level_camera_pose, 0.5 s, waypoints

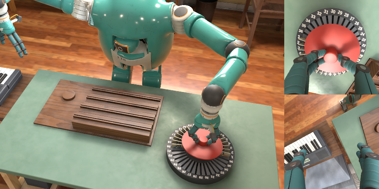R -587 846 1141, 0 100 0, 80 0 -60, 126, tips 0 -75 146, 12 74 147, -12 74 147. L 231 937 692, 0 100 0, -100 0 -6, 25, tips 0 20 145, 12 -22 146, -12 -22 146. Base. Camera 1039, 0 71 70, 100 0 0
R353712535500600500580500440126t500500500i500500500m500500500 L558734423500600500400500494025t500500500i500500500m500500500 B500500500

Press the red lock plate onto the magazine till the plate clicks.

L557737423507599512400508495010t500468483i500526489m500528489
